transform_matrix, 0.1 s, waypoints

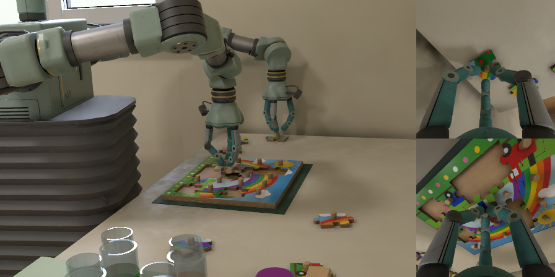R 453 74 53, -1 0 -100, 97 24 0, 7, tips 0 -11 146, 9 5 146, -11 6 146. L 576 484 40, 0 0 -100, -25 -97 0, 22, tips 0 19 146, 16 -9 146, -17 -9 146. Base. Camera 600 -1228 439, -14 96 -24, 99 13 -5
right matrix: -0.239 0.971 -0.005 0.453 0.971 0.239 0.002 0.074 0.004 -0.004 -1.000 0.053; gripper: 0.007; thumb: 0.000 -0.011 0.146; index: 0.009 0.005 0.146; middle: -0.011 0.006 0.146
left matrix: 0.968 -0.251 0.001 0.576 -0.251 -0.968 0.002 0.484 0.000 -0.002 -1.000 0.040; gripper: 0.022; thumb: 0.000 0.019 0.146; index: 0.016 -0.009 0.146; middle: -0.017 -0.009 0.146
base: 0.000 0.000 0.000

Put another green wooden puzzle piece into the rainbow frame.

right matrix: -0.238 0.971 -0.005 0.453 0.971 0.238 0.002 0.074 0.003 -0.004 -1.000 0.053; gripper: 0.000; thumb: 0.000 -0.004 0.142; index: -0.002 -0.001 0.139; middle: 0.000 0.001 0.141
left matrix: 0.968 -0.251 0.001 0.576 -0.251 -0.968 0.002 0.484 0.001 -0.002 -1.000 0.041; gripper: 0.023; thumb: 0.000 0.018 0.146; index: 0.017 -0.010 0.146; middle: -0.017 -0.010 0.146
